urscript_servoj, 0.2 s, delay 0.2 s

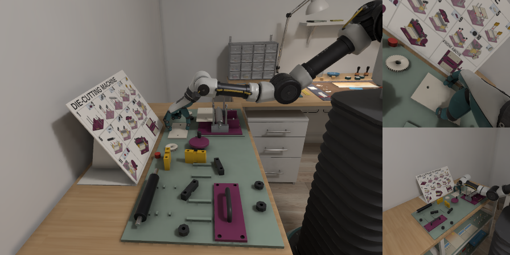R joints 45 7 56 1 -62 6, 673 -313 28, 1 0 -100, 99 -17 1, 60, tips 14 9 124, 24 82 125, 7 85 125, -10 40 64, -21 39 58. Torso joints 347. Base. Camera 679 572 455, -6 -90 -44, -100 9 -4
servoj([0.7940, 0.1240, 0.9725, 0.0228, -1.0825, 0.1111])
rq_move(97)
set_thumb([0.014, 0.009, 0.124])
set_index([0.024, 0.082, 0.125])
set_middle([0.007, 0.085, 0.125])
set_ring([-0.010, 0.040, 0.064])
set_little([-0.021, 0.039, 0.058])
set_torso([0.347])
set_base([0.000, 0.000, 0.0000])

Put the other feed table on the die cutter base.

servoj([0.7913, 0.1259, 0.9876, 0.0257, -1.1004, 0.1091])
rq_move(137)
set_thumb([0.016, 0.033, 0.122])
set_index([0.023, 0.071, 0.124])
set_middle([0.007, 0.076, 0.124])
set_ring([-0.010, 0.040, 0.060])
set_little([-0.020, 0.039, 0.054])
set_base([0.000, 0.000, -0.0004])
